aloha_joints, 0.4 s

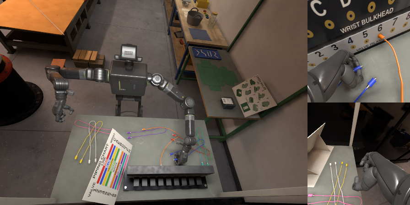R joints 143 93 -111 129 80 -84 73, 369 -365 1169, 17 31 -94, 87 -50 -1, 25, tips 16 19 106, 16 74 108, 6 44 74, -10 40 66, -21 39 60. L joints 58 60 -70 65 104 -38 -6, 563 417 866, -1 -35 -94, -100 2 0, 2, tips 18 -34 106, 19 -57 108, 7 -45 62, -10 -43 55, -22 -41 51. Torso joints 337. Base. Camera 819 49 2057, -56 14 -81, 3 99 15
[1.007, 1.050, -1.221, 1.131, 1.819, -0.669, -0.097, 0.03, 0.018, -0.034, 0.106, 0.019, -0.057, 0.108, 0.007, -0.045, 0.062, -0.010, -0.043, 0.055, -0.022, -0.041, 0.051, 2.488, 1.618, -1.940, 2.259, 1.404, -1.468, 1.281, 0.26, 0.016, 0.019, 0.106, 0.016, 0.074, 0.108, 0.006, 0.044, 0.074, -0.010, 0.040, 0.066, -0.021, 0.039, 0.060, 0.337, 0.000, 0.000, 0.000]

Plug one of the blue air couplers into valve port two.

[0.969, 1.025, -1.204, 1.091, 1.849, -0.653, -0.146, 0.00, 0.019, -0.037, 0.104, 0.020, -0.049, 0.104, 0.007, -0.045, 0.063, -0.010, -0.044, 0.055, -0.021, -0.041, 0.051, 2.488, 1.618, -1.940, 2.259, 1.404, -1.468, 1.281, 0.26, 0.017, 0.019, 0.106, 0.016, 0.074, 0.107, 0.006, 0.044, 0.074, -0.010, 0.040, 0.066, -0.022, 0.039, 0.059, 0.337, 0.000, 0.000, 0.000]
